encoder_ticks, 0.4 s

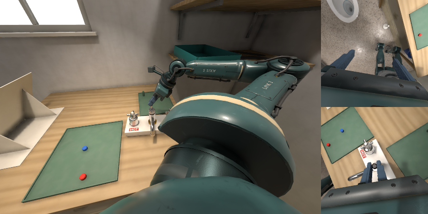R joints 73 120 -72 130 -75 54 -13, 325 -429 998, 52 20 -83, 36 -93 0, 14. L joints -5 125 37 118 -45 96 -136, 307 281 1162, 0 0 -100, 0 -100 0, 110. Torso joints 363. Base. Head -61 38. Camera 72 -75 1304, 39 -69 -61, -87 -49 0
2881,3413,1226,3523,1199,2665,1903,14,1987,3469,2474,3387,1534,3144,499,110,363,0,0,2048,1360,2479

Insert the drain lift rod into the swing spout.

2861,3408,1171,3527,1162,2604,1898,0,1986,3470,2474,3386,1534,3143,499,110,363,0,0,2048,1360,2479
